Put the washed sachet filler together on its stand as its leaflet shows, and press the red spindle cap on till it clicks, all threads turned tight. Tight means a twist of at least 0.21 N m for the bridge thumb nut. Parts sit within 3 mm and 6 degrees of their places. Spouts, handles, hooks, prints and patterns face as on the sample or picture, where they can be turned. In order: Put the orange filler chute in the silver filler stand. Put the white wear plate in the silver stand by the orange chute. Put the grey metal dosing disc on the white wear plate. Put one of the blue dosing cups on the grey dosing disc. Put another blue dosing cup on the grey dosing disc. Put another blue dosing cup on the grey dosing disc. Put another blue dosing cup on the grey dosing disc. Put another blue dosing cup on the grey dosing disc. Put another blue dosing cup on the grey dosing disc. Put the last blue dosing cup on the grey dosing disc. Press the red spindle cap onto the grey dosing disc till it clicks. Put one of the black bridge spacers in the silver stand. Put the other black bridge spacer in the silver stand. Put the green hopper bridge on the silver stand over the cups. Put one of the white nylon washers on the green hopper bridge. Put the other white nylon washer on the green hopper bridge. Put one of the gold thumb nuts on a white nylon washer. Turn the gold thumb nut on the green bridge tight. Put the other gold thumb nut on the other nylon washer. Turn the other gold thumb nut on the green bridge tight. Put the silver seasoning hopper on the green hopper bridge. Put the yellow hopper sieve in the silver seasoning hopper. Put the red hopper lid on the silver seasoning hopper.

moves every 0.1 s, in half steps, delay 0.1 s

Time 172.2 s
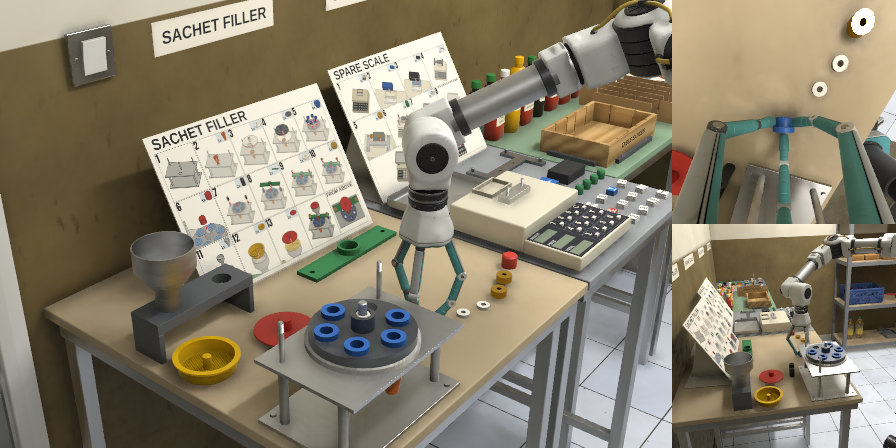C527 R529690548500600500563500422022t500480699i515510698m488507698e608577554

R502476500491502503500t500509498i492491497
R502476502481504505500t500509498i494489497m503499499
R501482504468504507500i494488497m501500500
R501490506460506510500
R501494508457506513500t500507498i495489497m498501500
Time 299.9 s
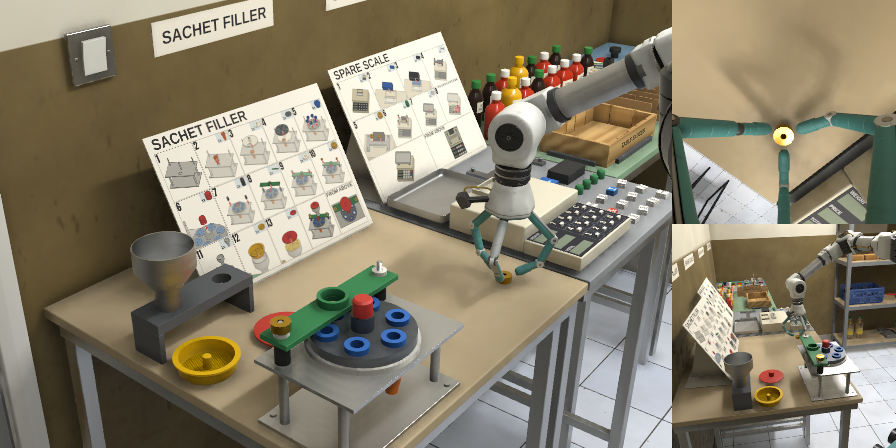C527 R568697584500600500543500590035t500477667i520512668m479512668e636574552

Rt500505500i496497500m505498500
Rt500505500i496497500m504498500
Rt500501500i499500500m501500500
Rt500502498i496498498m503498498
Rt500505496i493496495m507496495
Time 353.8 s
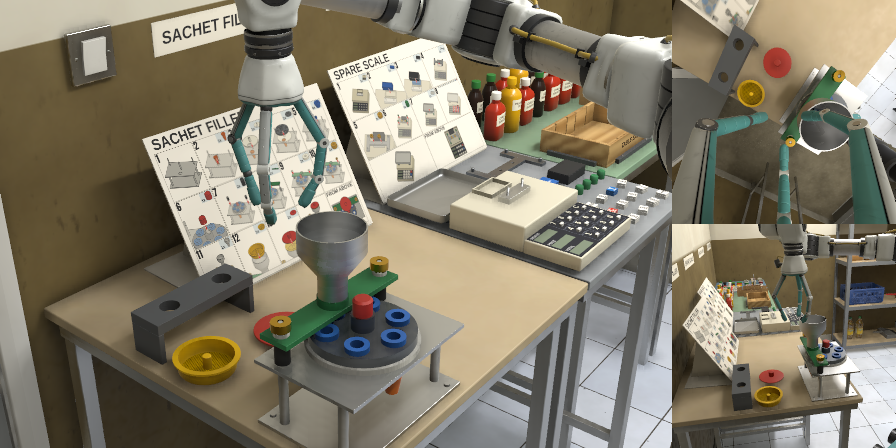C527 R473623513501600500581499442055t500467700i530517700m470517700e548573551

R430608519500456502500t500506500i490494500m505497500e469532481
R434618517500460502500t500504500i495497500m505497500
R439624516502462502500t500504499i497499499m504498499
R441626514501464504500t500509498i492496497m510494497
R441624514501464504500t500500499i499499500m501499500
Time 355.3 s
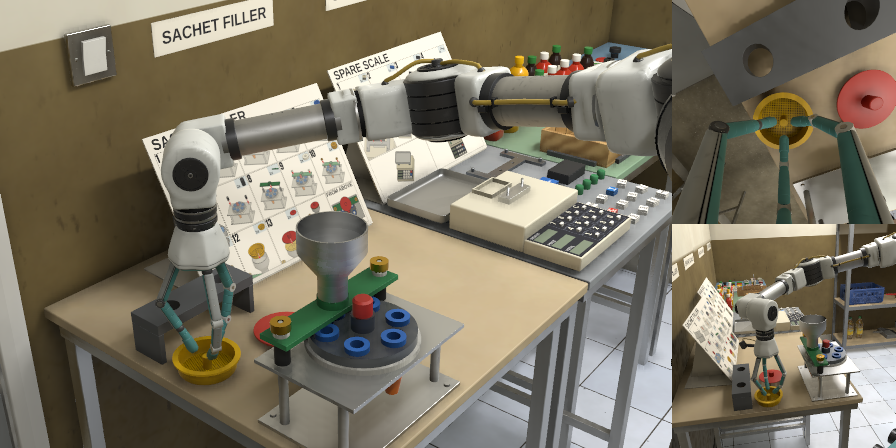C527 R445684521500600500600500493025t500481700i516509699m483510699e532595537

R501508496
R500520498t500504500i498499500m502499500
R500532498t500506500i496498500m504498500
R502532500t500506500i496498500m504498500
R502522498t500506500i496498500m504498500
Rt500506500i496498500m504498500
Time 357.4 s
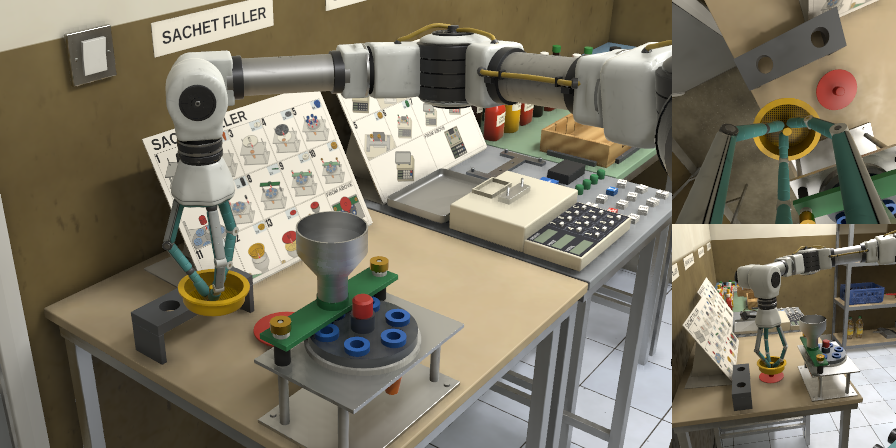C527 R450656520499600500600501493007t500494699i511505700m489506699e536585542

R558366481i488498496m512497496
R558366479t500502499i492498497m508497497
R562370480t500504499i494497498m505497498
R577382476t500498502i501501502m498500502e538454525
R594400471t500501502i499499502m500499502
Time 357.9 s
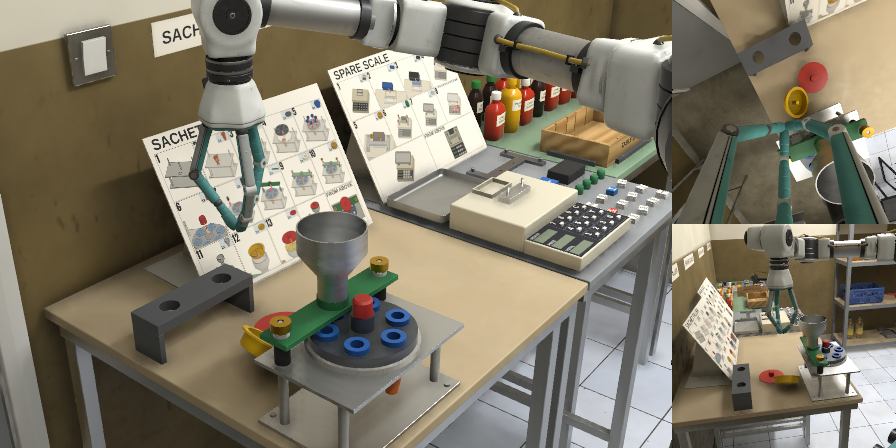C527 R462628516499600500600501493000t500496698i506504698m494504698e543575548

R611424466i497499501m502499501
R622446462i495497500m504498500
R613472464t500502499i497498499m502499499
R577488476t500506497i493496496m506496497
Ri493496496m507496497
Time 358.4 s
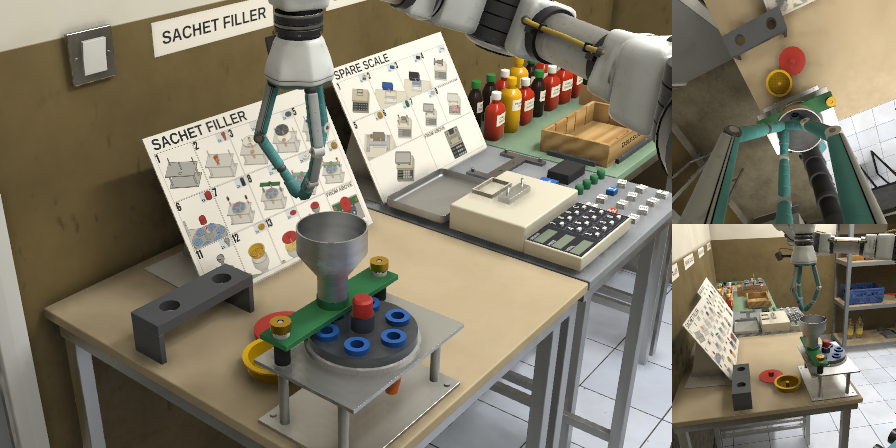C527 R485615509498600500600502493000t500496700i506504700m494504700e555569554

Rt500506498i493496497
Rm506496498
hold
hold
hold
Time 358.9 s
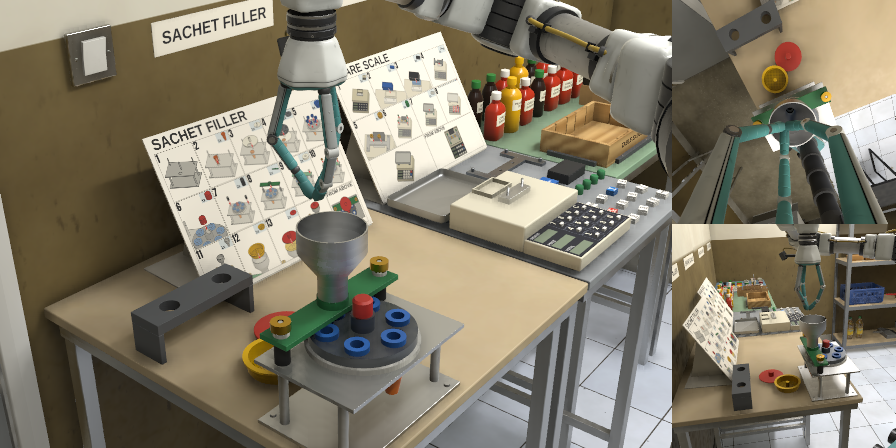C527 R487616509499600500600501493000t500497699i505504700m494504700e557570555

Rt500505499i494496498
hold
Rt500505498
hold
Rt500504498m505497498
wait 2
R498482502t500503499i495497498m504497498
R489474506500502500500t500496499i501500499m499500499
R470484519500506500500t500487500i508505500m492504500
R454510531500508500500t500484500i512507500m489506500
R438544544500510500500
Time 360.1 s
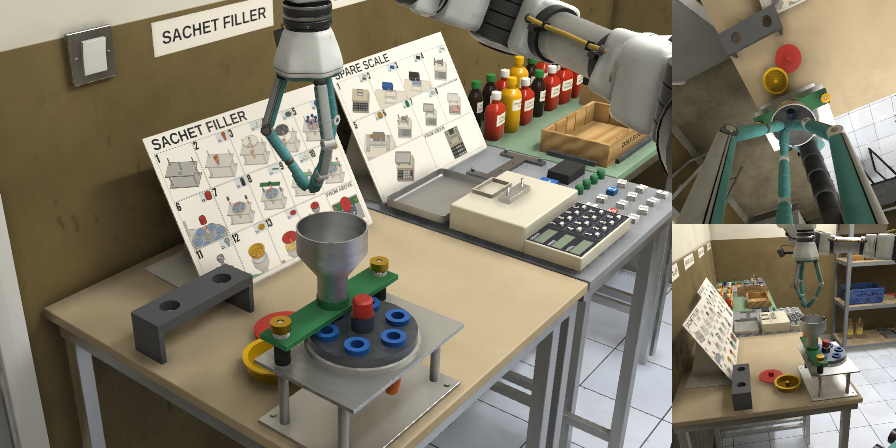C527 R485613510500600500600500492006t500491699i508505699m492505699e556569555

R435570548500510500500t500496500
R444594541502510500500i501500500
R461610528t500501500
R480620513502504502500
R493626505
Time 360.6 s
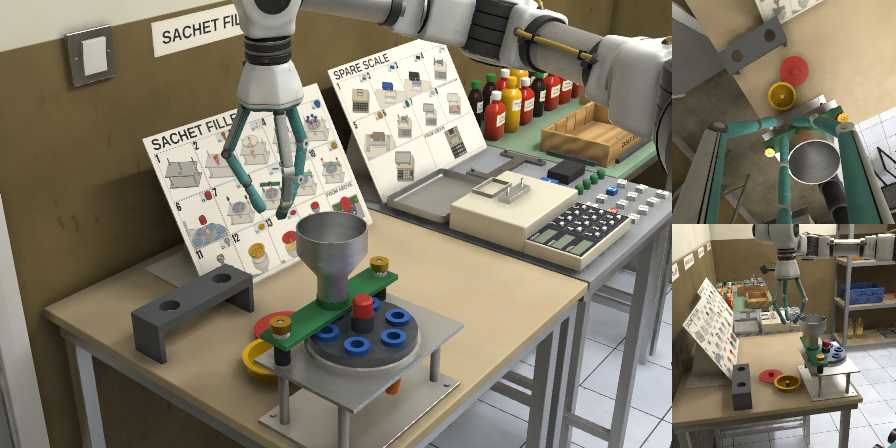C527 R473628519501600500599499485027t500480699i518510700m483510699e552574553

R500628500
R502628498
R501628496e506538499
R503628496
R503626496
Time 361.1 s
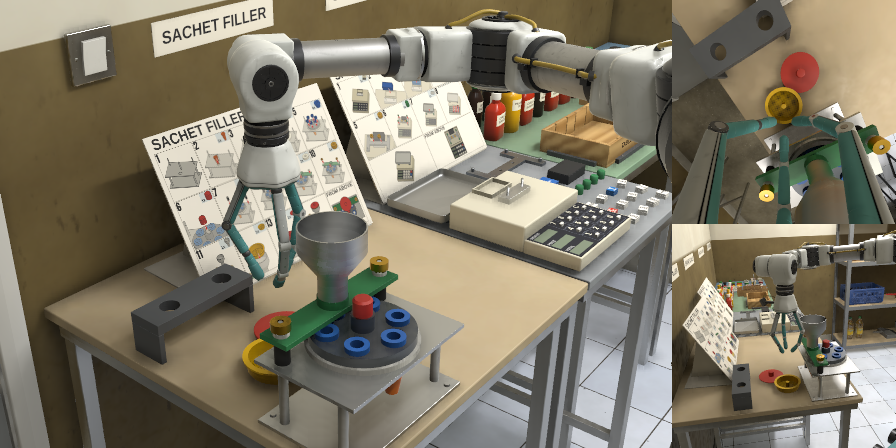C527 R471656520500600500599500484027t500480699i517510700m483510699e554584553

R503622496
R503604496
R503580496
R502546498
hold
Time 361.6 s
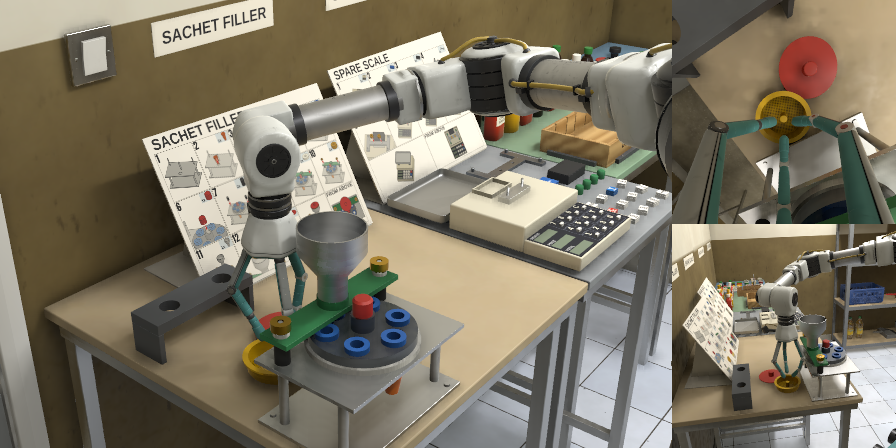C527 R472681520500600500599500484027t500480699i517510700m483510699e553592552

hold
hold
hold
R500510498
R500522498t500502500i497498500m502499500
R500532498t500505500i495497500m504497500
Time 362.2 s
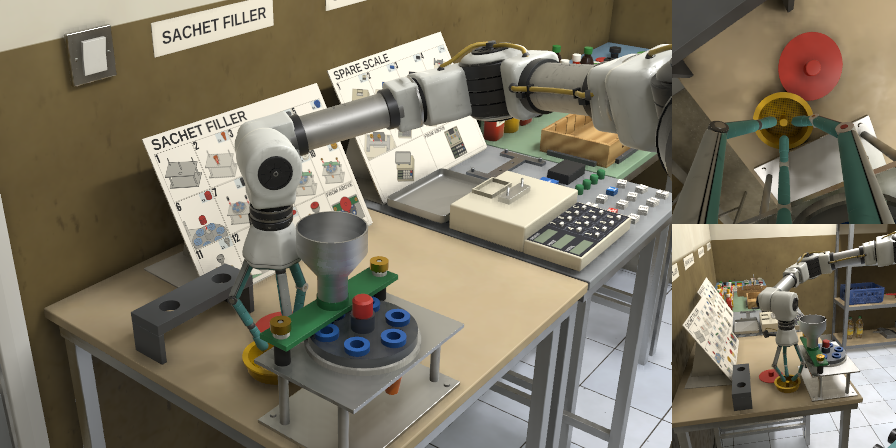C527 R472684520500600500599500485027t500481699i517510700m483510699e553593551

R500532500i495497500
R500520500t500505500i495497500m504498500
R500510498t500505500i495497500m504498500
Rt500505500i495497500m504498500
Rt500499500i499499499m504498500
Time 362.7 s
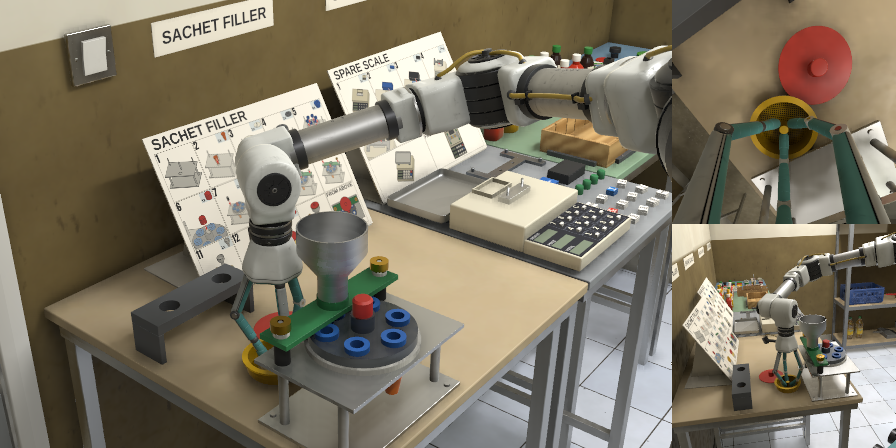C527 R471690521500600500599500485012t500488700i511506700m489507699e552595550

R502498498t500503499i496497498m503498499
Rt500507497i490494496m508495496
Ri491495497m507496497
Rt500505499i493496498m505497498
Rm506497498
hold
R497486495t500505498
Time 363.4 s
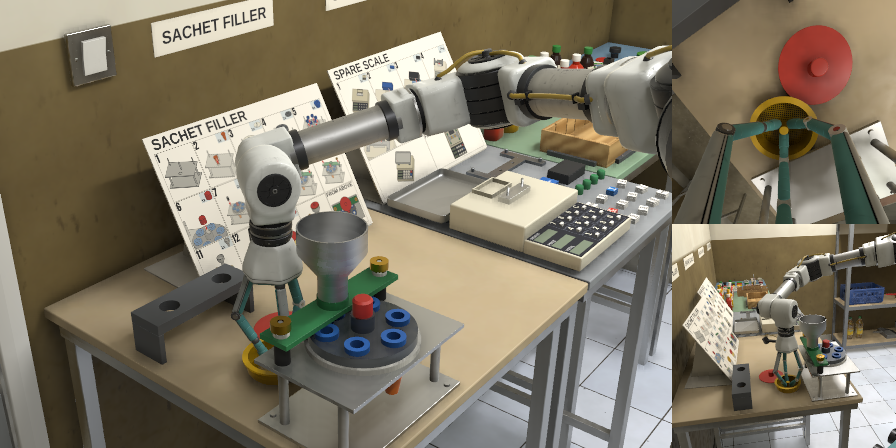C527 R471690521500600500599500485010t500489700i509506700m490506699e552595550

R489466492
R485440491
R485416491
R491396494
R497380495
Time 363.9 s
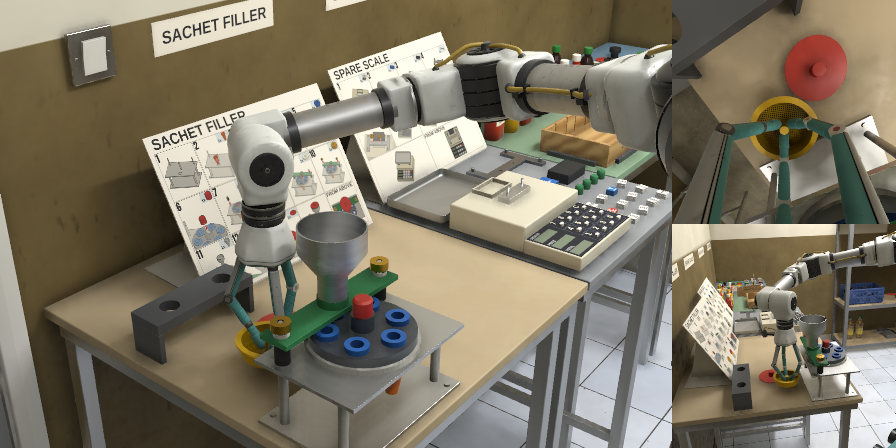C527 R469680520499600500599501484010t500489699i510506700m490506699e551593550

R501368496
R501362496e503452509
R503362496e499450506
R502362498e497452504
R502362498e490452498
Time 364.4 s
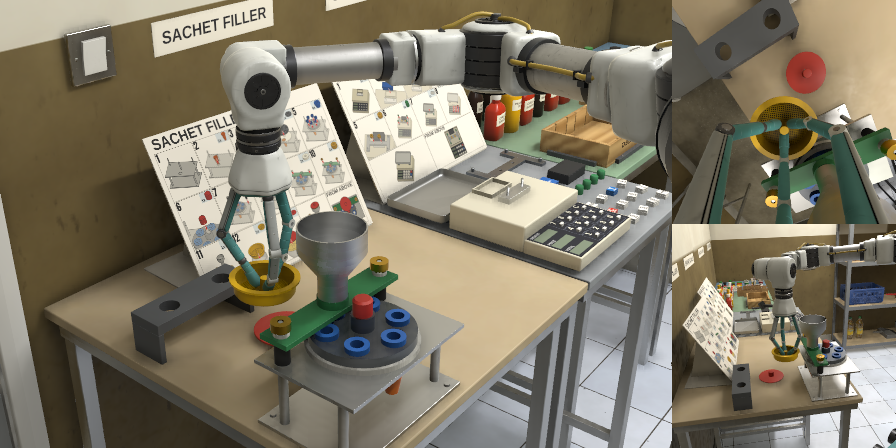C527 R468653520499600500599501484010t500489699i510506700m490506699e551583552

R502362498e492452499
R503366496
R505372495
R518388487
R542416477
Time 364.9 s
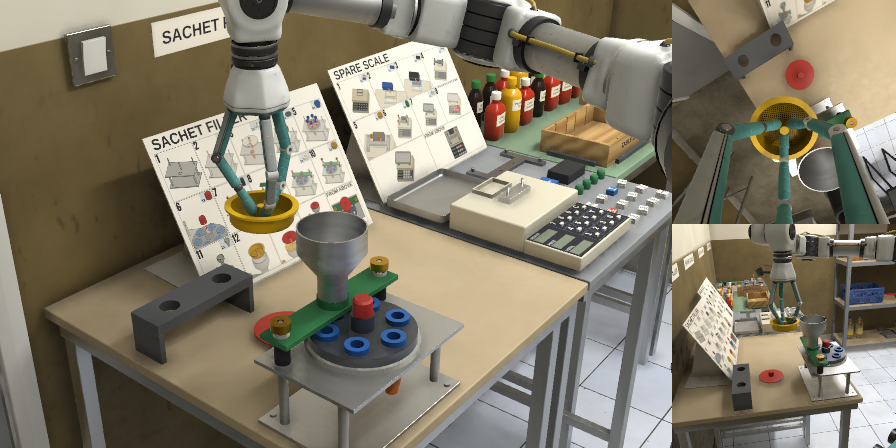C527 R469625520499600500599501484010t500489699i510506700m490506699e549573552

R571446463
R595466451
R604484446
R598498447
R576518460i492495497m506495498
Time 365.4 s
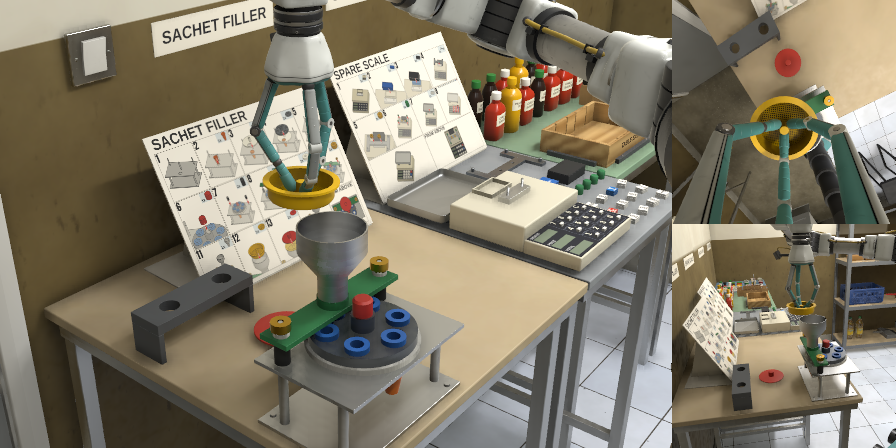C527 R485615511499600500599501484010t500489699i510506700m490506699e556570554

R547536473t500506498i491495496m507495497
R523540486i490495496m508494497
Ri491495496
R503510496
hold
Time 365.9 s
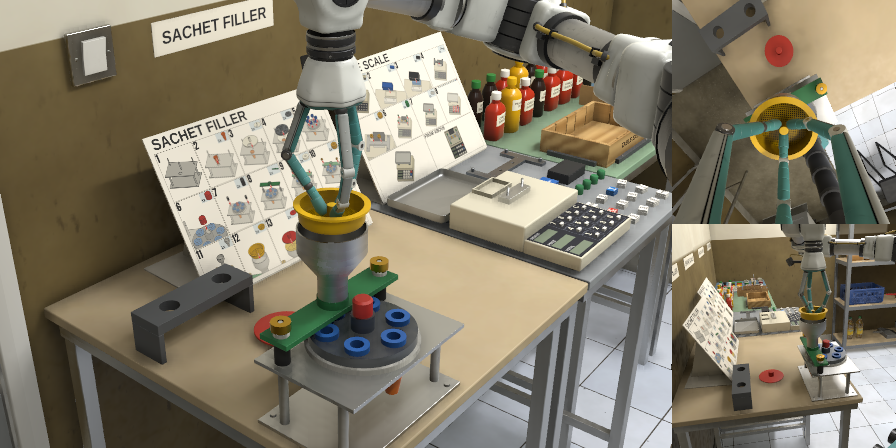C527 R493622507499600500599501484009t500489699i509506700m489505699e561572557

hold
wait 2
Rm509496496
hold
hold
R502502498500500498500
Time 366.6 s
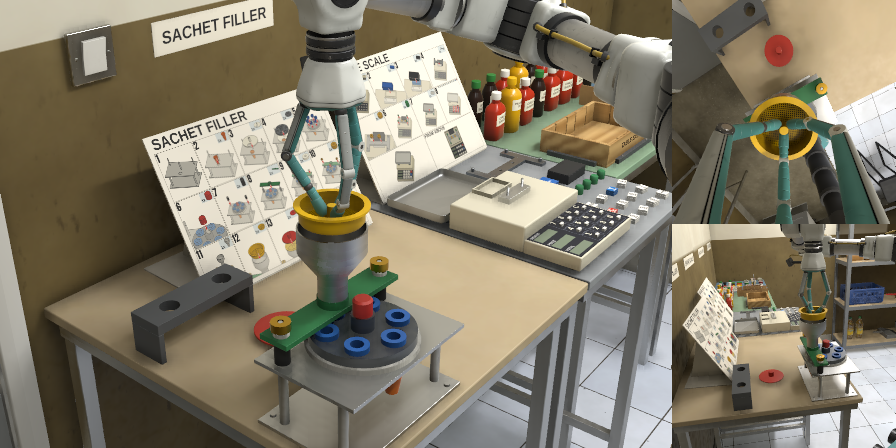C527 R493622507500600500599500484009t500489699i509506699m490506699e562573557

R502506498
R502510498
R501514496
R503516496
R503516496
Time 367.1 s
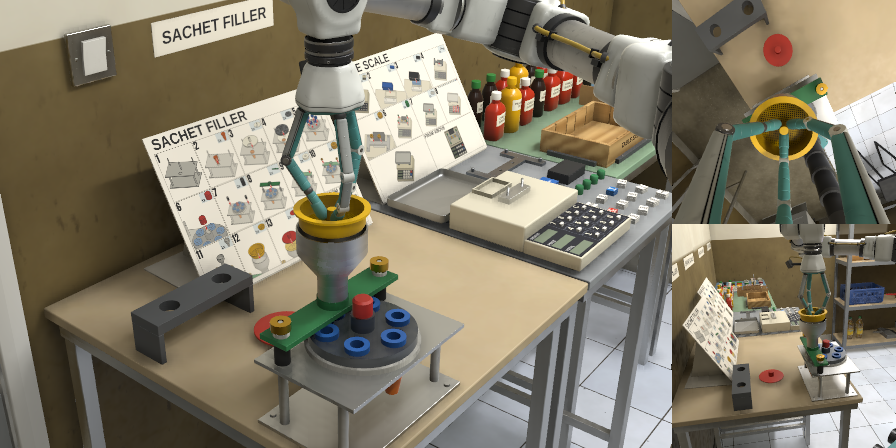C527 R493624507501600500599499484009t500489699i509506699m490506699e561573557

R502516498
R502516498
R503516496
R501516496i492494497
R501510496e506498501
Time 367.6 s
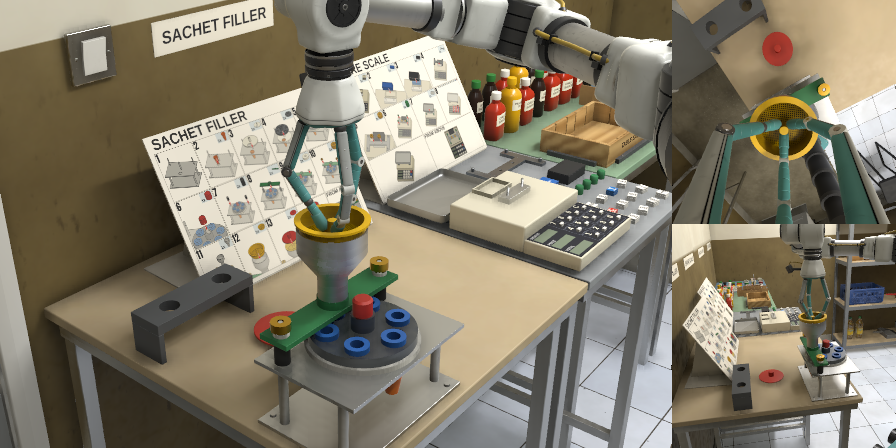C527 R493628507501600500599499484009t500489699i509506699m490506699e562575557

hold
R502498498500500500500
hold
hold
hold
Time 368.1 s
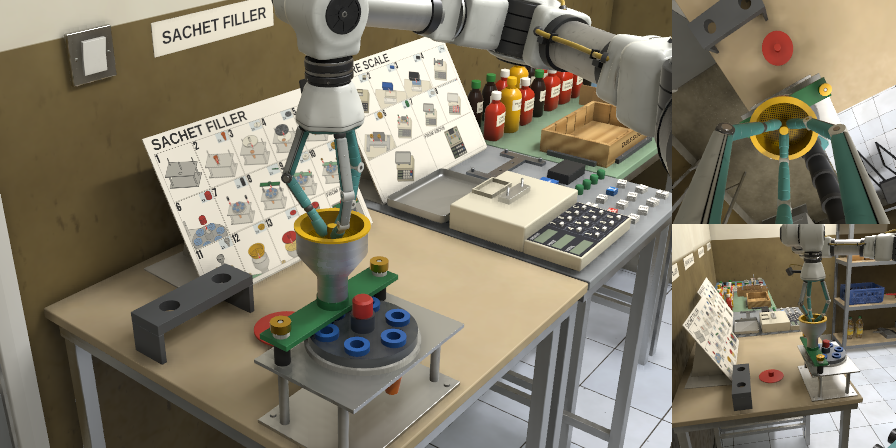C527 R493629507501600500599499484009t500489699i509505700m490506699e562574557

Rt500503499i496497498m504498498
Rt500499500i500500501m500500501
Ri501500500m499500500
Rt500499500i501501500m499501500
Rt500498500i502501499m498501499
Rt500497500i502501500m498501500
Rt500496500i505503500m497502500
Ri504502500
Rt500498500
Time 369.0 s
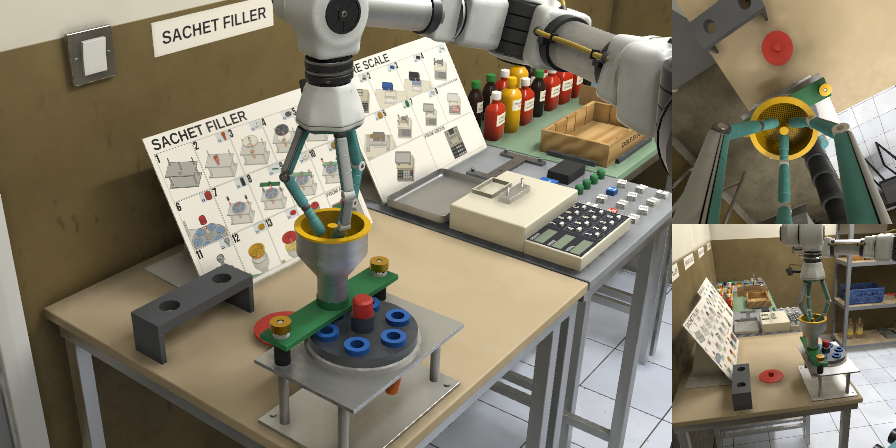C527 R493629507501600500599499484020t500483699i514508700m486508699e563574557

hold
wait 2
R501486496
R501466496
R497450506t500494500i505503500m494503500
R490444521
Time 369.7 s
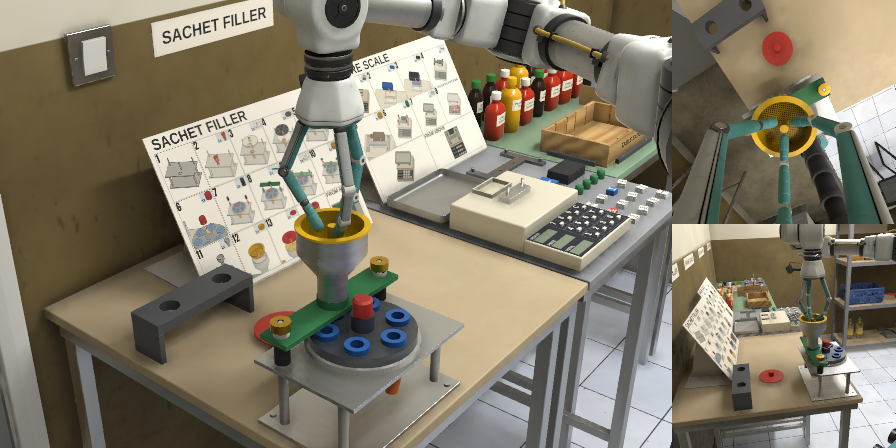C527 R493626507501600500599499484023t500482699i516509700m485509699e562574557

R478456545
R462476573
R452500593
R446522603
R452546593
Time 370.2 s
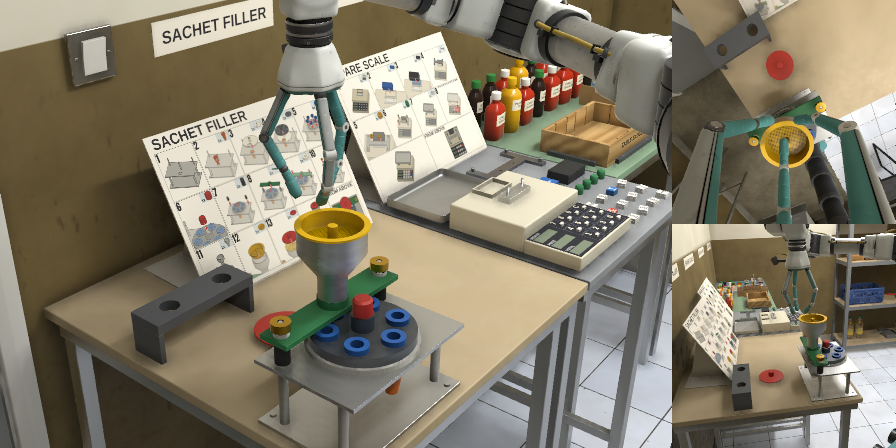C527 R486621521501600499599499484035t500476699i521512700m479512699e562572557

R461572577502500502500
R472594556
R481610543
R484618534
R485624530e506528501
